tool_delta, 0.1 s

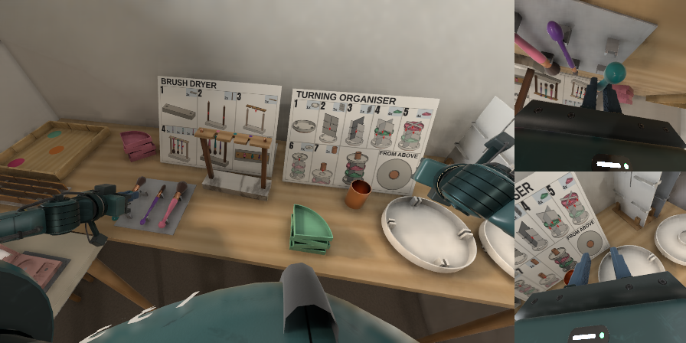R 405 363 342, 45 57 68, 83 2 -56, 37. L -373 518 407, 14 64 76, -99 1 17, 12. Base. Head 10 46. Camera 575, 0 72 70, 100 0 0

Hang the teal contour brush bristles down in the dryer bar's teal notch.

R500500500 L497494495502499508488 B500500500 E499499
